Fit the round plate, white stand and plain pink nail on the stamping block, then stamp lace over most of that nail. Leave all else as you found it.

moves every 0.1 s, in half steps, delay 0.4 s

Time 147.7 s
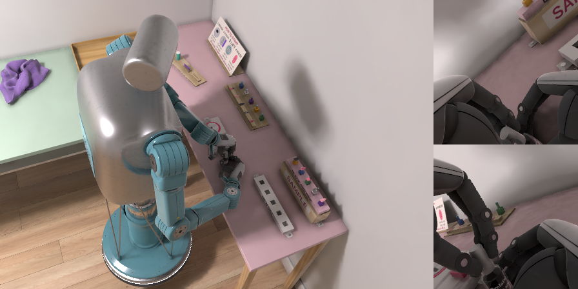C554 R541847488452537579585500552019t516528624i525562626m506563625e489810396 L539837489506600503410507458007t515464624i524442626m506442625e472802537

L501500503497572501500t501483494i498508497m500507497
Rt502519494 L501500503498582499500t501487496i498507498m500505498e504452586
L501500503498564499500t501485495i498508498m500506497
L502500501498544499500t501483494i498509497m499507497
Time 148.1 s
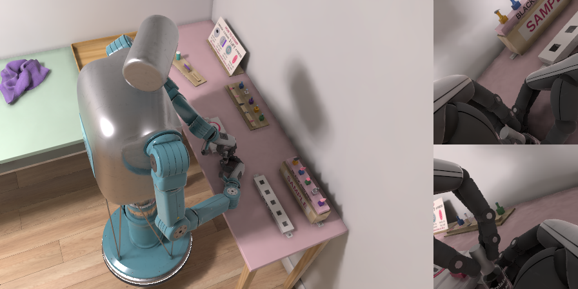C554 R541847488452537579585500552019t516528624i525562626m506563625e489810396 L539837489506600501401506485007t515464624i524443625m506442625e472799547

L500500500500536500500t501482493i498510496m499508496
L500500500499534502500t501486495i498507497m499506497
L502500501499534502500t501488496m500505498
L502500501500542500500
